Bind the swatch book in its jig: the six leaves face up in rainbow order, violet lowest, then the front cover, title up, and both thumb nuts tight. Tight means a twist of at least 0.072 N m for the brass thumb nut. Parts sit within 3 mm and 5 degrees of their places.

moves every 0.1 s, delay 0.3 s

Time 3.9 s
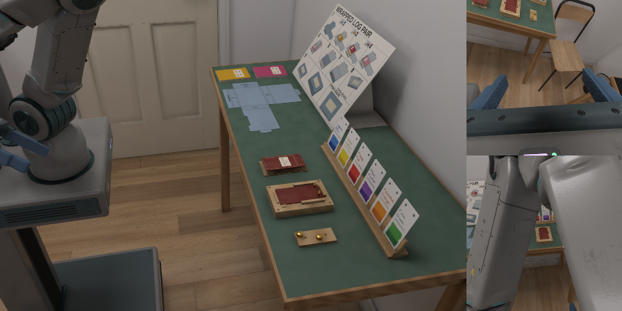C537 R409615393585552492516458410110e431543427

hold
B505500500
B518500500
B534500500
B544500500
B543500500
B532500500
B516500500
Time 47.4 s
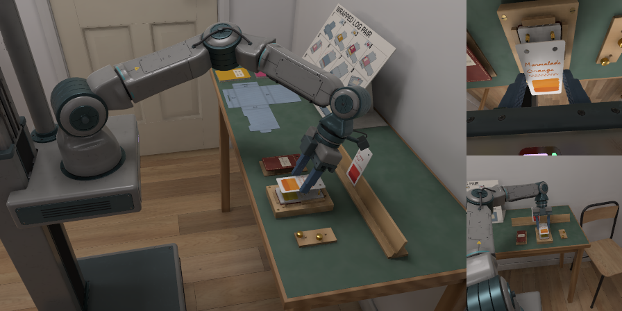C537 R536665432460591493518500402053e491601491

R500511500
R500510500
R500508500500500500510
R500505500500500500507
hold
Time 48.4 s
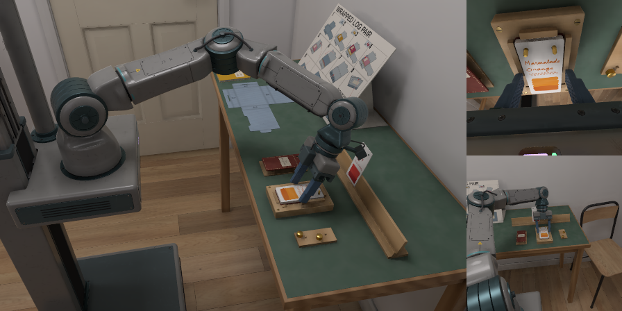C537 R536672432460592493518500402060e492604491

R511482504503500484500e489478510
R515486506504500481500e488479511
R517492507504500481500
R519497508504500481500
R520499509503500481500
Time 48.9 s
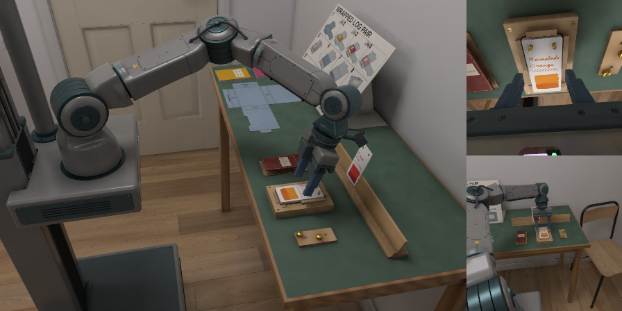C537 R538667433473596495518500402060e488596494

R520499509503500481500
R520498509504500480500
R520498509504500480500
R520498509504500481500e492491506
R520497509503500481500
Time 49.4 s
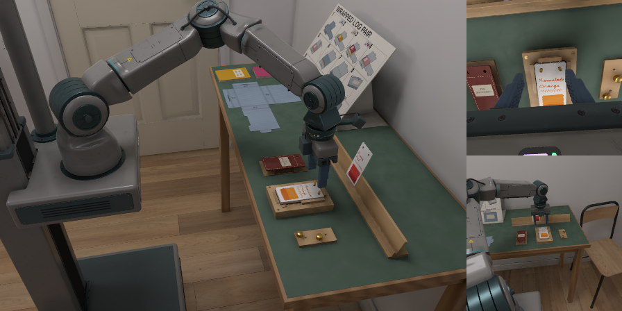C537 R548665437506600501518500402060e483588498

R520497509503500481500
R519497509504500481500
R519496508504500481500
R519496508504500481500
R518496509503500481500e500503503
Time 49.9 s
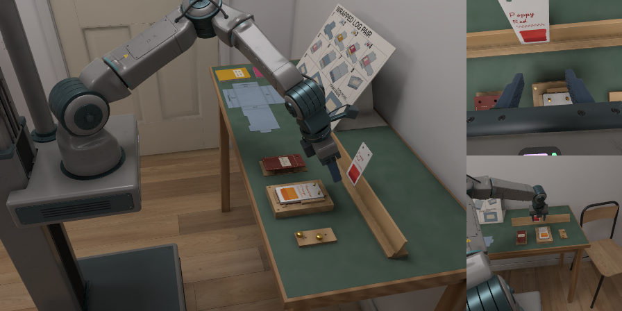C537 R559664442542590508518500402060e479583501

R516496507503500483500e501507504
R513497506503500486500
R508498503502500491500
R504499502501500495500
hold
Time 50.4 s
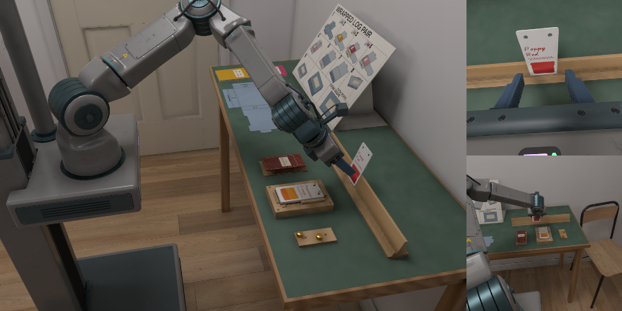C537 R568662446567573512518500402060e478582501

hold
hold
R503503501
R507506502499500501500
R511509502
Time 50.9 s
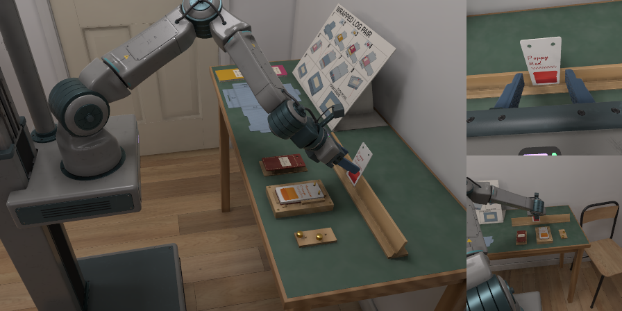C537 R571661447575564514518500402060e479584502

R512510502499501501500
R509509501
R505505501
hold
hold
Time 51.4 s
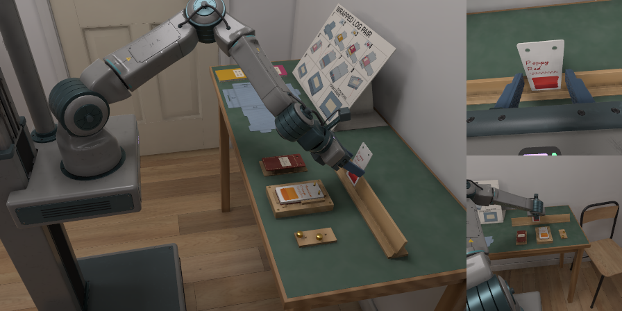C537 R574665448574566513518499402060e481587501

R500500500500500500489
hold
hold
hold
R500499500500500500494
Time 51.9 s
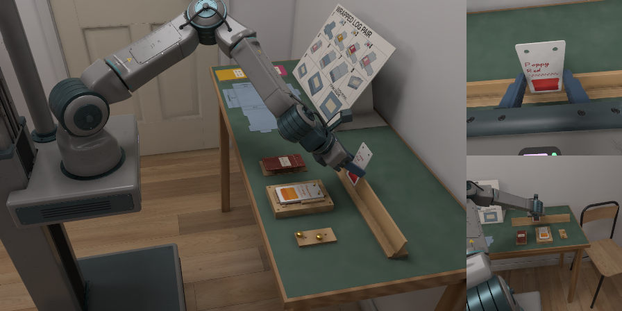C537 R576666448574566513517499402053e481588501

R502493500
R502487500500500501500
R496485500499500507500
R488487498498500513500
R482490497497500517500
R479495495497500518500
R479498494496500519500e498497501
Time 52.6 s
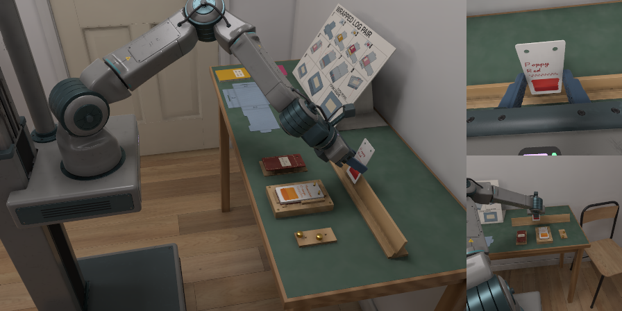C537 R576662448572568512517499402053e480584500

R479500494496500519500e501503501
R479502493496500519500e504506500
R479503492497500519500e506507497
R479504490497500519500e508509496
R479505490497500519500
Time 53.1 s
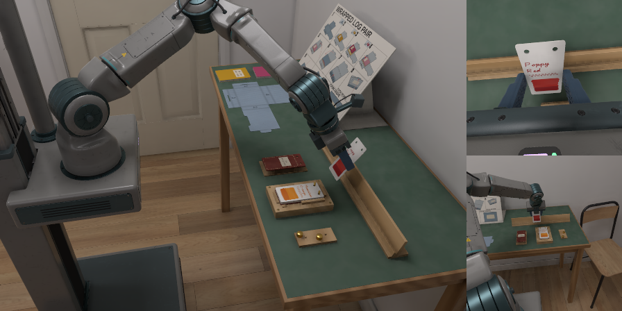C537 R566659446547588508518499402053e478580500

R480506490496500518500
R480506490496500518500
R479506490497500519500
R479505490497500519500
R479505489497500519500
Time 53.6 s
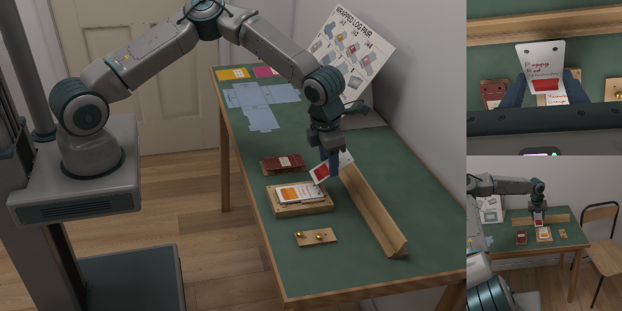C537 R556661442519598503518500402053e482584498

R480504490496500519500
R480504490496500519500
R480504490497500518500
R483504491498500515500
R487503493498500512500
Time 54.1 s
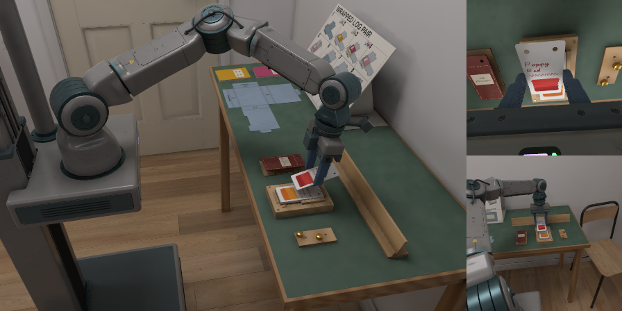C537 R545663437486599497518500402053e487592494

R492501496498500508500
R496500499499500504500
R498500500
hold
hold
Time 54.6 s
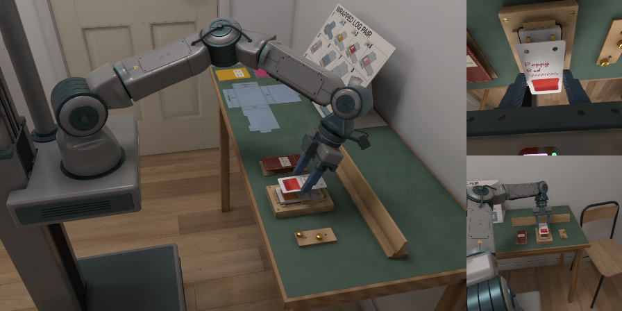C537 R537665432459591492518500402053e491598490

R500500500
R500501500
R500506500
R499511500e501509503
R499513500500500499500
R500512500
R500510500
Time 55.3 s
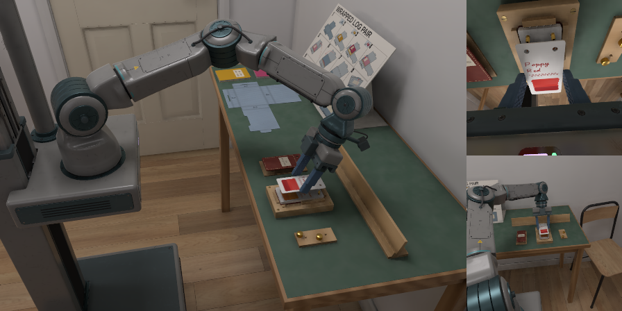C537 R536666433458591492518500402053e491599490

R500508500500500500510
R500505500500500500507
hold
hold
R500500500
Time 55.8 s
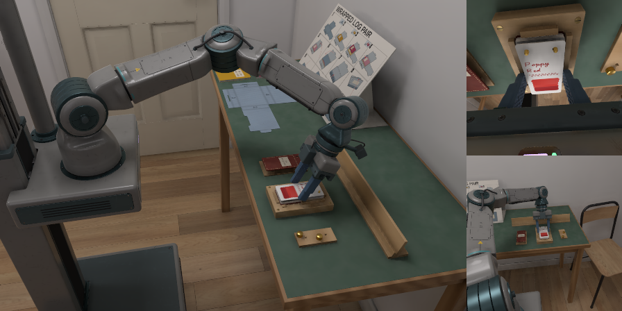C537 R536671432459591492518500402053e492602491

R502495500501500497500
R503489501501500493500
R503484503502500488500
R502484507503500484503
R500489512504499482500
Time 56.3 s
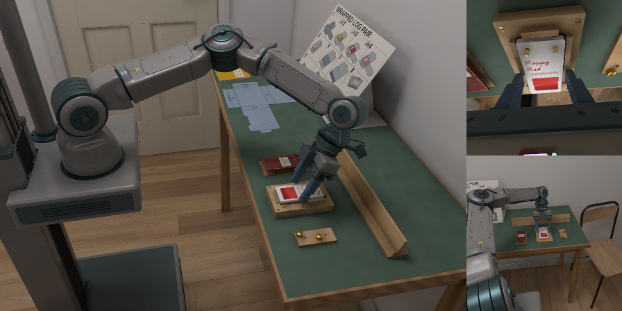C537 R536671433460591493518500402060e491602491

R498495516503500481500
R496500519503500482500
R494502521504500482503e475479523
R493503521504500482500e474480522
R494502521503500481500e473479519
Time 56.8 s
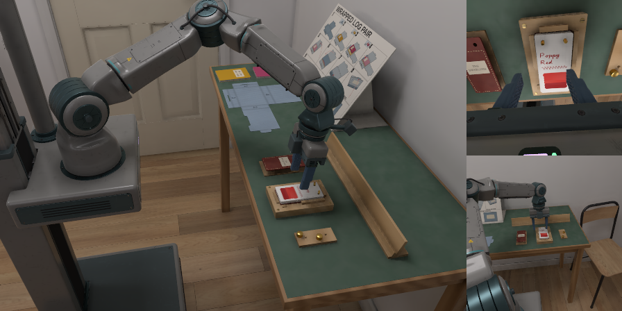C537 R536666438490599498518500402063e483588499

R494502521503500481500e473478515
R494502521504500482504e474479512
R493501521504500482500e476481510
R493501521504500482500e477483509
R493501521504500482500e479487509
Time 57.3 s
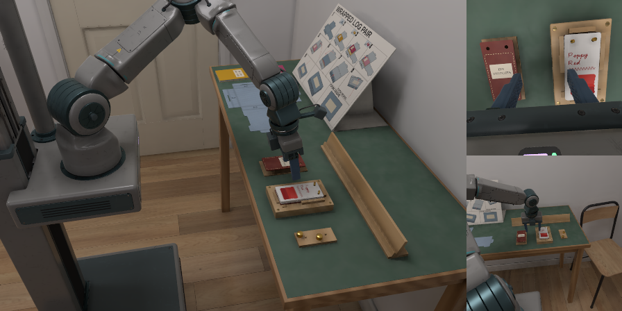C537 R533667448520598503518500402066e469577509

R493501521504500482504
R493501521504500482500
R493501520503500482500
R495500516503500485500
R496499512502500488500
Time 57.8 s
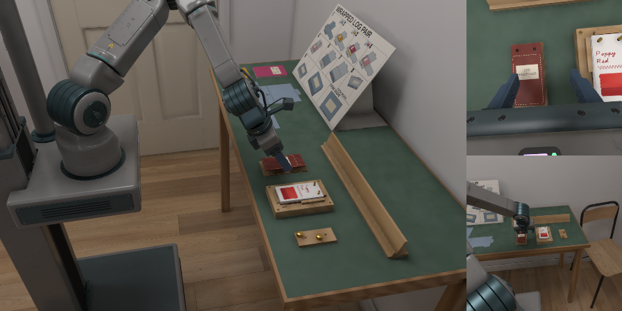C537 R529668460553584510518500402074e458570514

R498499507502500493500
R498500504501500496500
hold
hold
hold
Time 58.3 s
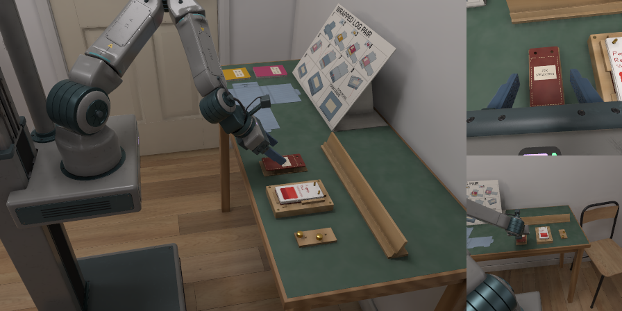C537 R527668466569571513518500402074e453573521

R502505500500500500497
R503510500500500500494
R504516500
R505518500500501500500
R505516500
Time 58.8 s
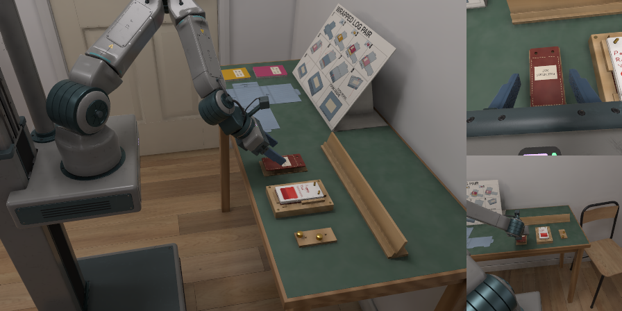C537 R527669466570571513518500402068e453574522

R504510500
R502505500
hold
hold
R500499500500500500482
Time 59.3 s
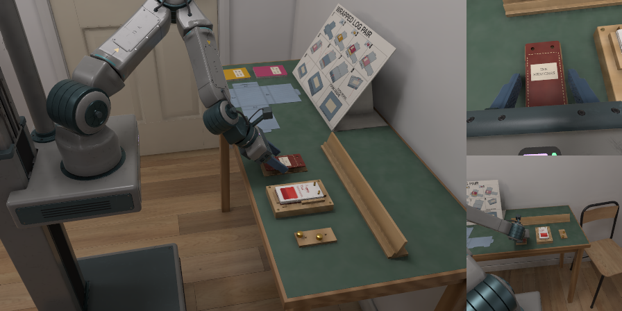C537 R529676466570571512517500402068e458581523

hold
R500500500
hold
R500499499
R500494499500500500493
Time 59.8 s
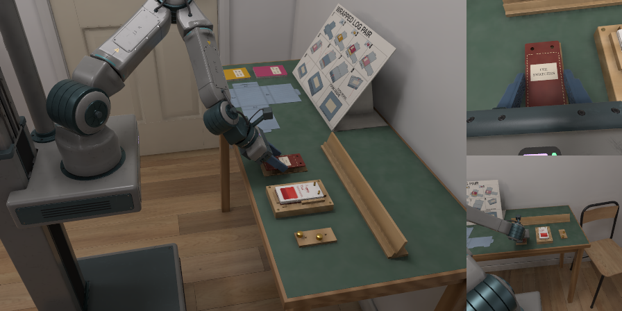C537 R529676466570571512517500402055e458582523

R500487498500500500504e495490498
R500477492e494482493
R500472484e497477486
R501479469e512484478
R501491456e528497472
R502500449e537506468
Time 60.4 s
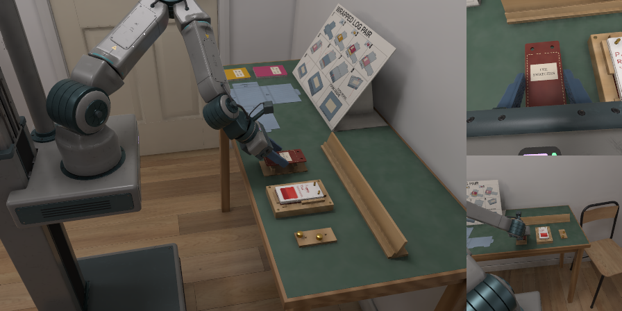C537 R529671465570571512517500402055e457578522

R501501449e536507466
R500501455500499500500e532508468
R501502462
R501502473
R500501483
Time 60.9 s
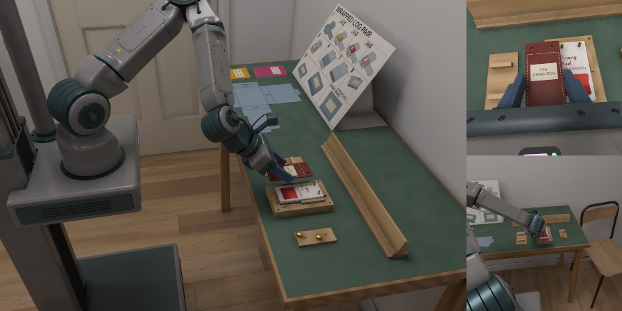C537 R530666444570571512517500402055e469575508

R499500491
R500500496
hold
hold
hold
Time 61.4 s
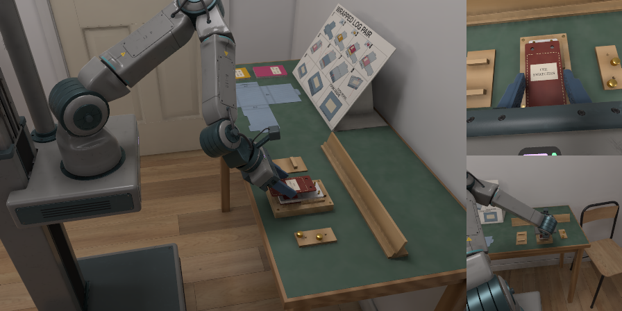C537 R530667431570571513518500402055e478578497

R506501501
R511502502500501499500
R514505503
R512507503
R508509502
R503509500
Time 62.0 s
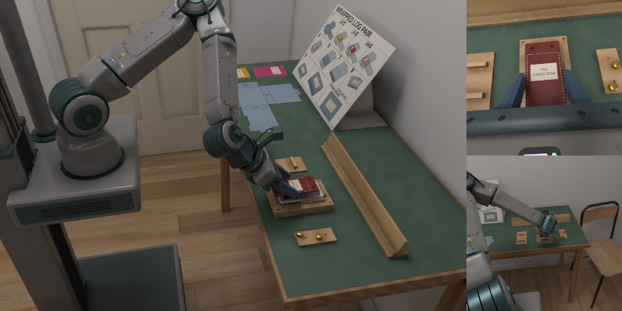C537 R532667432570571513518500402055e478578498

R500508500500500499500
R499507500501500499513
hold
R499505501
hold
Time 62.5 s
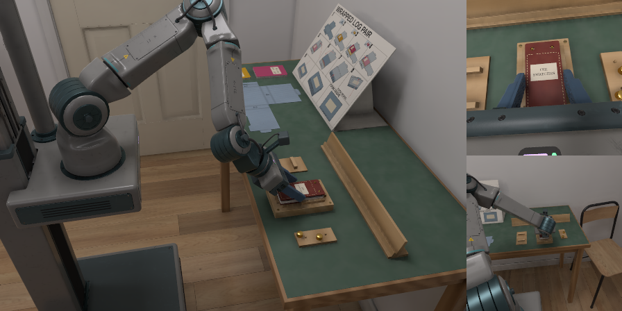C537 R536671433571570513517500402055e480582498

R500499500499500501500
R500493500499500503500
R499486499499500505496
R498482495499502509500
R499482489500505514493e490484500
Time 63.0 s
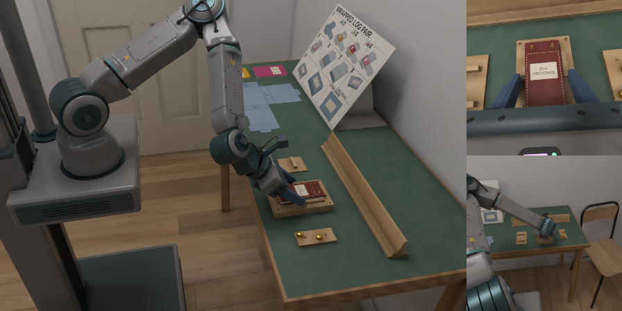C537 R536672433571570513517500402068e481583497

R499490483500508516500
R499499479500509516494
R499506477501510516500
R499508476501511516493
R498508476501511516500
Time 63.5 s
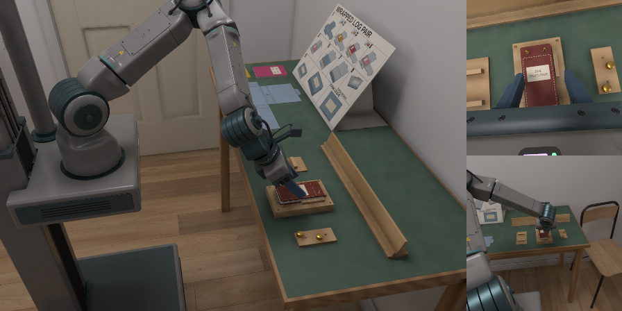C537 R535665430559580510513502401058e477576497

R498507476501511516494
R498507476501511516500
R498507477501511516493
R498507478501511516500
R498506478501511515496e517525482
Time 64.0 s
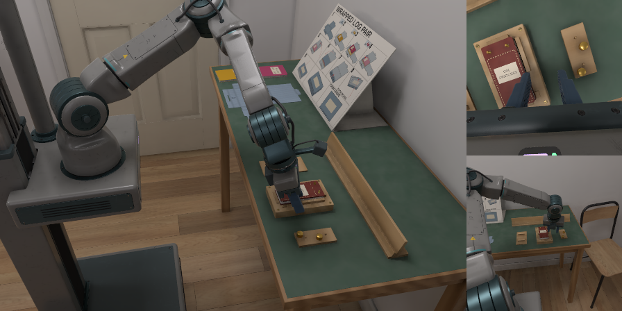C537 R534669417533594502491505401039e483580491

R498506481501510513500e515523483
R498505485500507511500
R499502491500504507500
R500501496500502503500
R500500499
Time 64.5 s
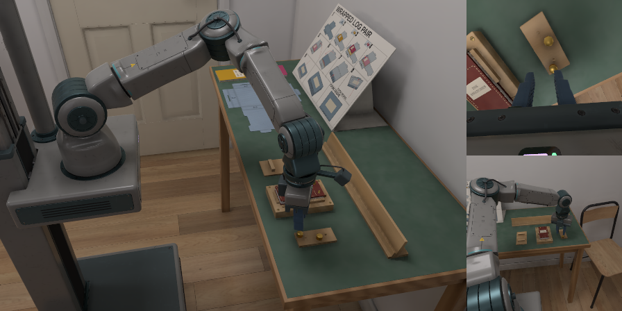C537 R534672406509600500472502404028e491592482

hold
hold
R501504499500500500497
R501509498500500500496
R501514498
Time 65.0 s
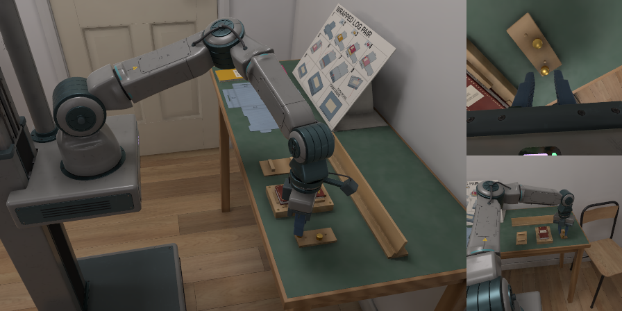C537 R533673403500600500467500406028e493594479

R501515500
R501511500
R500506500
hold
hold
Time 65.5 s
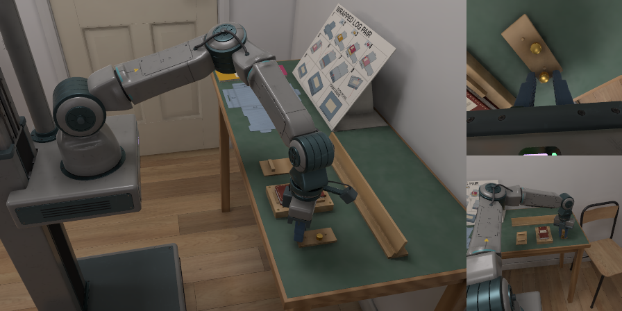C537 R534678403500600500467500406024e494597478

R500502500500500500476
hold
hold
R499502499
R499501499
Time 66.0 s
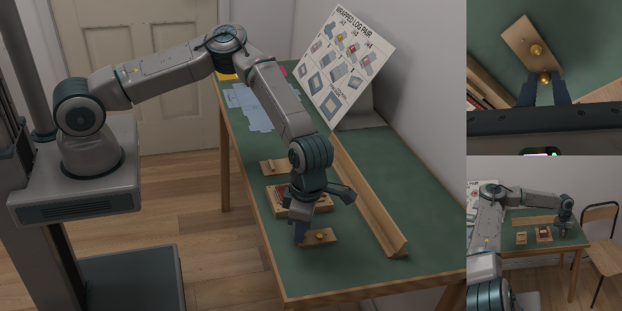C537 R534679403500600500467500406013e494597478

R499496499500497500500
R499488500500493500500
R500478502500488500500
R502472505500483500500
R504475511500481501500
R506481518500481501500e493490511
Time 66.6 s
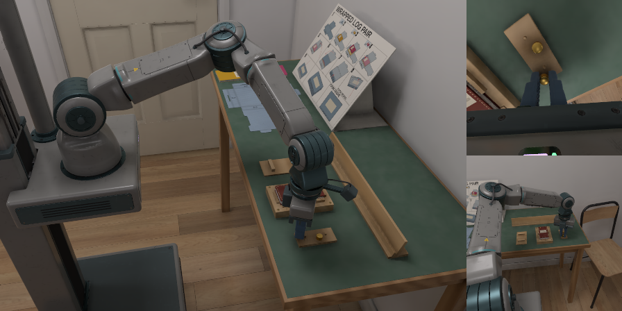C537 R534677402500600500471500404013e494595478

R509489526500481500500
R511495530500481500500
R512498533500481500500
R513499535500481500500
R513498535500481500500
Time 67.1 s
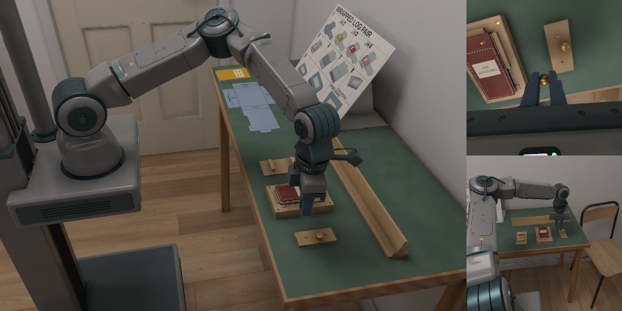C537 R536666410500600500503500400013e490589482

R513498534500481500500
R513499534500481500500e492499516
R512499534500481500500e493500515
R509499527500485500500e494500512
R506499518501488500500e496499507
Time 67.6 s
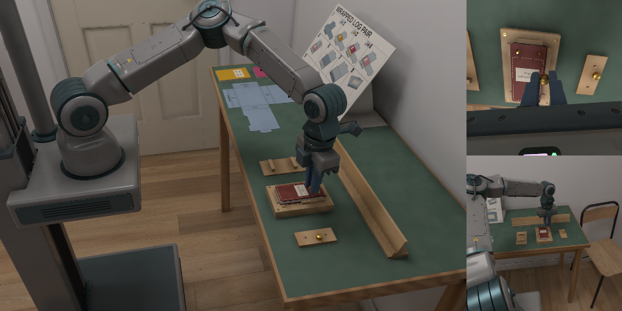C537 R543665427500600500537500407013e486586491

R503499508500481500500
R502499503500470500500
R500499500500460499500
R500500499500455500500
R500500500500453500500e497489493
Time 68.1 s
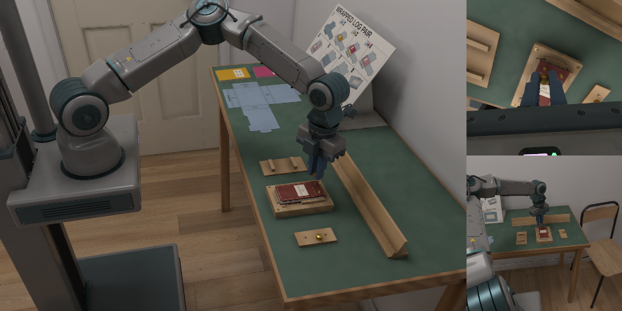C537 R547665439500600500568500426013e483586496

R500500500499453500500
R500499499499457500500
R500499500500463500500
R500500500500478500500
R500500500500492500500
